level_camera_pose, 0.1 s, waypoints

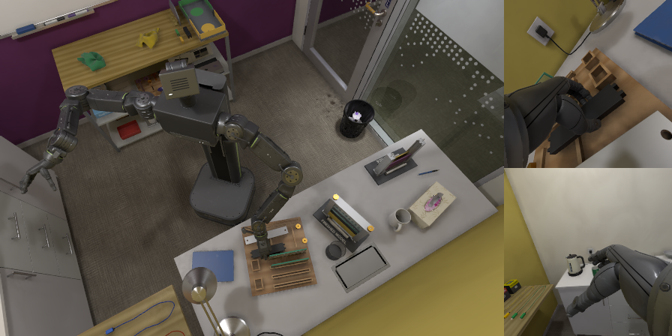R -815 995 396, 3 53 -85, -94 -27 -20, 81, tips 13 -10 103, 18 89 104, 3 90 105, -11 90 102, -24 88 86. L 24 1513 256, 8 100 -4, -21 5 98, 34, tips 13 -17 104, 20 -63 105, 5 -63 105, -8 -34 52, -18 -33 47. Base. Camera 2291, -2 90 43, 100 2 0
R296749349503553415406473480081t500500500i500500500m500500500r500500500l500500500 L506878314508600496479505598034t500500500i500500500m500500500r500500500l500500500 B500500500

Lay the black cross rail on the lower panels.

R296749349504553415406474480081 L506878314508600496479505598019t502473492i499514497m500514496r499500497l500499498
